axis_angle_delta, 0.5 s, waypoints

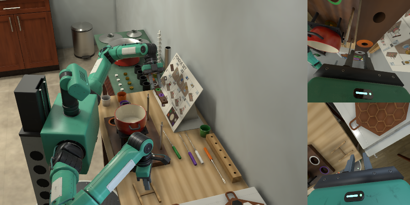R 433 -375 219, 14 -1 -99, -8 -100 0, 26. L 443 293 241, 24 -66 -71, 94 34 0, 29. Base. Camera 478 -1348 1309, -2 81 -58, 100 4 2

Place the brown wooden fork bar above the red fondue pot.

right position: 0.0 0.0 0.0; rotation: 0.64 -0.69 0.33 0.1
left position: -0.3 -12.0 1.5; rotation: -0.57 0.44 0.69 0.5; gripper: 1.9
base: 0.0 0.0 0.0
